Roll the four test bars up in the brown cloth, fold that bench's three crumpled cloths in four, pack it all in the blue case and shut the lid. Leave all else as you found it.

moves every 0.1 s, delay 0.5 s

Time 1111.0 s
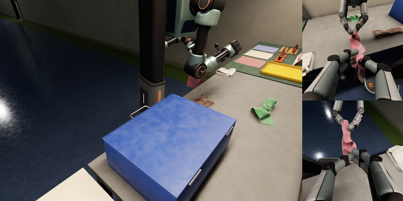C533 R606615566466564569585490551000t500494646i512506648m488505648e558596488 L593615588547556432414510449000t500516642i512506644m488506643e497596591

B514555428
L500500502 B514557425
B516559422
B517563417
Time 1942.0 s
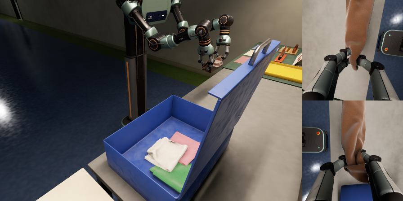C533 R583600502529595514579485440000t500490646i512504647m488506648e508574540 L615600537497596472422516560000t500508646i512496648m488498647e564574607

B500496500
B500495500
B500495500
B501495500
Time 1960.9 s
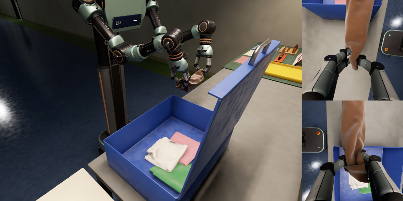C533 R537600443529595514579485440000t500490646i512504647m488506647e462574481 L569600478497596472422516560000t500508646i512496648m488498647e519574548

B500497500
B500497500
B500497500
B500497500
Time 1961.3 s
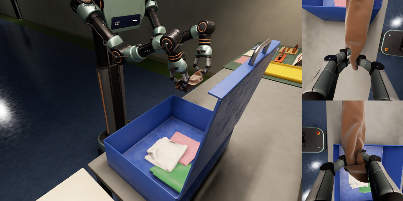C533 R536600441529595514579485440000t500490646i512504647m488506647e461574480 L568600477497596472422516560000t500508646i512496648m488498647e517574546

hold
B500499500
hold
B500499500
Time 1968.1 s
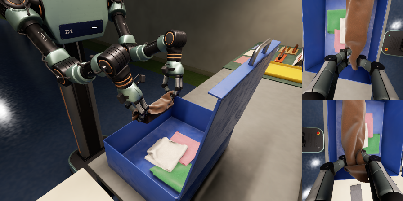C533 R489600381529595514578485440000t500490646i512504647m488506647e414574420 L522600417497596472422516560000t500508646i512496648m488498647e471574486

R501502502 L501502503
R503506502 L503506503
R505509503501499501500 L505509504501499501500
R505509503 L505509504
R505509502 L505509504
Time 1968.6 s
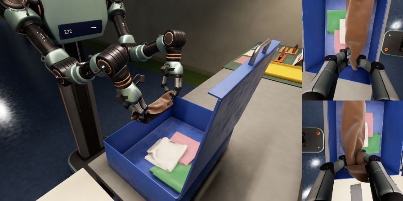C533 R489600381529595514578485440000t500490646i512504647m488506647e414574420 L521600417497596472422516560000t500508646i512496648m488498647e471574486

R504509502 L504510504
R502510502500500500500 L502511503500500500500
R500512502 L500513502
R498514501 L499514502
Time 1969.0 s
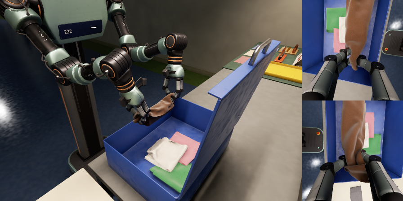C533 R492605382528595515579486440000t500490646i512504647m488506647e415573420 L524605417496596473421514560000t500508646i512496648m488498647e472575488

R498515501500499500500 L499514502500500500500
R497515501 L499514502
R497515501500500500500 L499515502500500501500
R497515501 L498515502
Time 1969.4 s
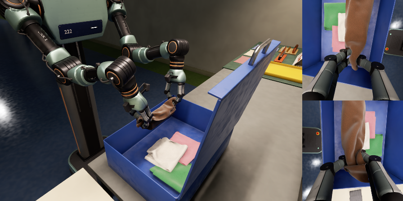C533 R493611382527595516579487440000t500490646i512504647m488506647e415573420 L525611418496596473421514560000t500508646i512496648m488498647e473576489

R498515501m500475485 L498515502
R498515501500500500500 L498515503
R498514501 L499515503
R498513501 L499513502500500500500
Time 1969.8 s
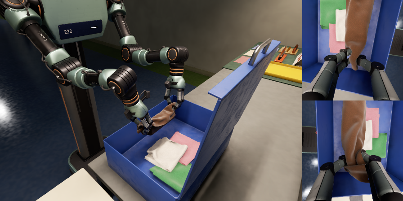C533 R493618382527595516580488441000t500490646i512504647m488506647e414574421 L525619418495596473421513560000t500508646i512496648m488498647e473577490

R498512501500500500500 L499512502
R497511502 L499510502
R497510501 L498510502
R497510501 L498510502
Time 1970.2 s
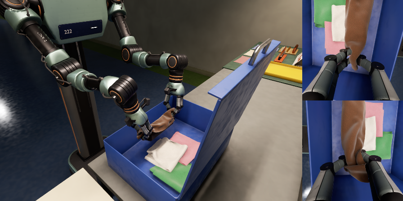C533 R493626382526595516580488441000t500490646i512504647m488505647e413575421 L525627418495596474421512560000t500508646i512496648m488498647e472578492

R497510501 L498510502
R498510502 L499510502
R498510502 L499510502
R498510501 L498510502
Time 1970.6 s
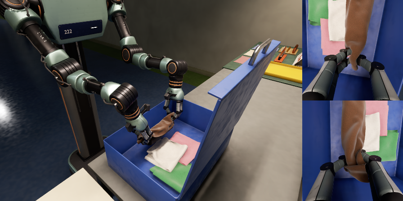C533 R493633382526595516580489441000t500490646i512504647m488505647e413575420 L525633418495596474421512560000t500508646i512496648m488498647e473578492

R498509501 L498509502
R498504501 L498505502
hold
hold
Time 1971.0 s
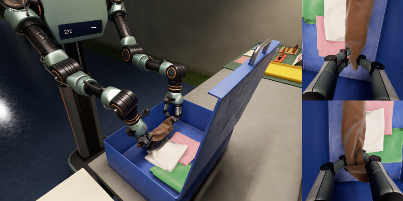C533 R493638383526595516580489441000t500490646i512503647m488505647e413575420 L525639419495596474421512560000t500508646i512496648m488498647e473578493

hold
hold
hold
hold
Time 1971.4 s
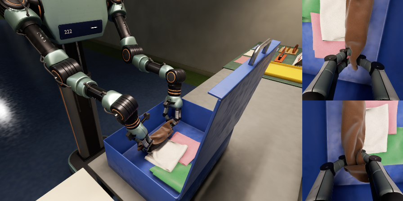C533 R493642383526595516580488441000t500490646i512503647m488505647e413574419 L524642419495596474421512560000t500508646i512496648m488498647e473578493

hold
R498499501 L499499502
R498502501 L499502502
R497503501 L499503502
R497503501 L499503502
R497503501 L499503502
R498503501 L498503502
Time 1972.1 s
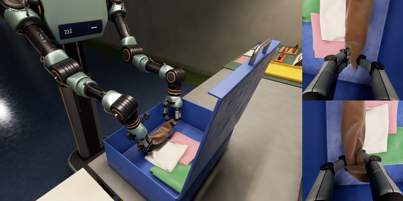C533 R493642383526595516580488441000t500490646i512503647m488505647e413574419 L524642419495596474421512560000t500508646i512496648m488498647e473578493

R498503501 L499502502
R498503501 L499502502
R497503501 L499503502
R498502501 L499502502
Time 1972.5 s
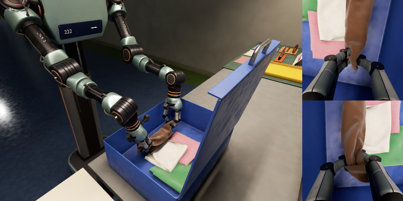C533 R492645383526595516580489441000t500490646i512503647m488505647e413574419 L524645419495596474421512560000t500508646i512496648m488498647e473578493

R498501501 L499501502
R498500501 L498501502
R498501501 L499502501
R498502501 L499502501
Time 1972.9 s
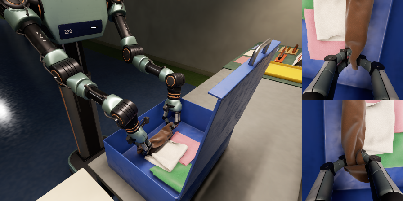C533 R492648383526595516580488441000t500490646i512503647m488505647e413574418 L524648419495596474421512560000t500508646i512496648m488498647e474578493

R499502500 L500502501
R499503500 L499503501
R499503501 L499503501
R498503501 L499503501
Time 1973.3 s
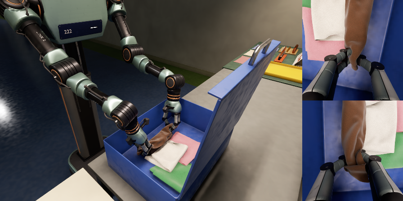C533 R492649383526595516580488441000t500490646i512503647m488505647e413573418 L524650419495596474421512560000t500508646i512496648m488498647e474578493

hold
hold
hold
hold
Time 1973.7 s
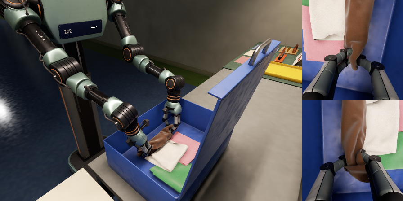C533 R492651383526595516580488441000t500490646i512503647m488505647e414572417 L524651419495596474421512560000t500508646i512496648m488498647e475577492

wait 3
R499500501t500531480i500476486m500476486 L499501501t500469480i500526484m500525485
Rt500518489i500490493m500489493 Lt500483489i500512492m500511493
Rt500489499i500518501m500516500 L499499501t500512499i500483499m500482500
Rt500468500i500534501m500531500 Lt500529500i500463499m500463500
Rt500464500i500535501m500532500 Lt500538500i500462500m500463500
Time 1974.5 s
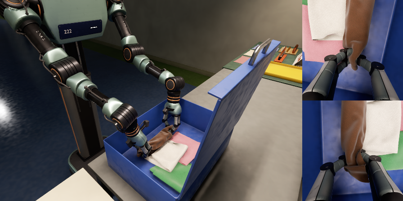C533 R492652383526595516580488441000t500490646i512503647m488505647e414572417 L524652419495596474421512560000t500508646i512496648m488498647e475577492

Ri500534498m500528499 Lt500529500i500472499m500471499
Rt500489499i500516498m500514499 Lt500513499i500488499m500486499
Ri500506499 Lt500503500
Lm500498500
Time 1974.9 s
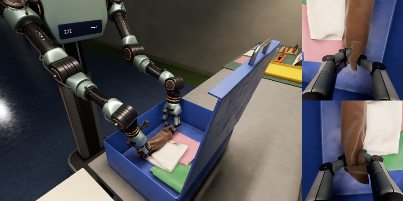C533 R492652383526595516580488441018t500481645i512515647m488517647e414572417 L524652419495596474421512560015t500517645i512484647m488485647e475577492

hold
R499498501t500501500
L500498501
hold
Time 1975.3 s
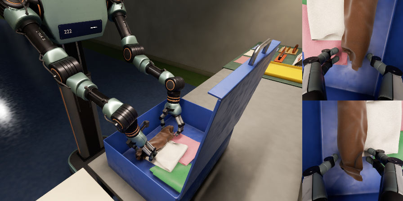C533 R492652383526595516580488441071t500455645i512544646m488542646e414572417 L524652419495596474421512560070t500544645i512458646m488457647e475577492

hold
R499498500
hold
R498497500 L500498501
